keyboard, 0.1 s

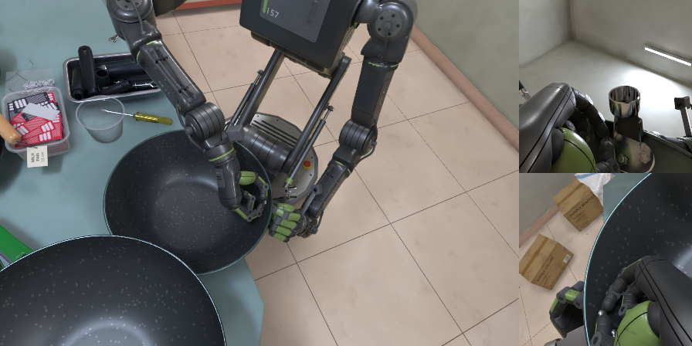R 120 668 348, 86 50 -6, -28 38 -88, 0, tips 18 35 106, 19 56 108, 7 44 67, -10 41 60, -22 40 54. L 118 665 345, -88 -47 10, -28 68 68, 0, tips 18 -35 106, 19 -56 108, 7 -45 77, -9 -40 69, -21 -39 62. Camera 750, 13 83 54, 99 -16 0

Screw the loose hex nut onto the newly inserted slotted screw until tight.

R> x1 L> x1
